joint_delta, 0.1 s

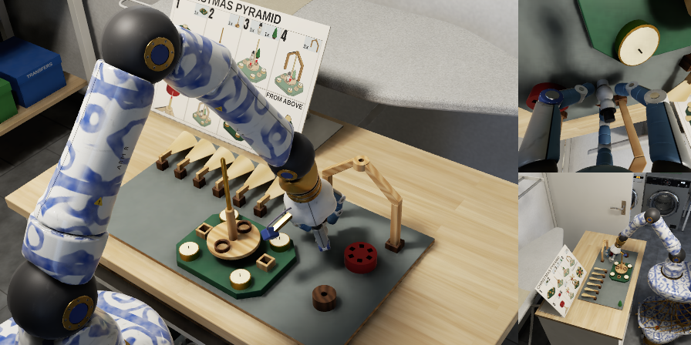R joints 13 32 -12 118 58 18 -111, 528 -160 41, 38 0 -92, 75 58 31, 35, tips 0 -26 146, 22 13 145, -22 13 145. Torso joints 503. Base. Camera -375 -594 959, 67 41 -61, 47 -88 -8

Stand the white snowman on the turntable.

R507505507498505499491492t500505499i494496499m506497499 B500500500
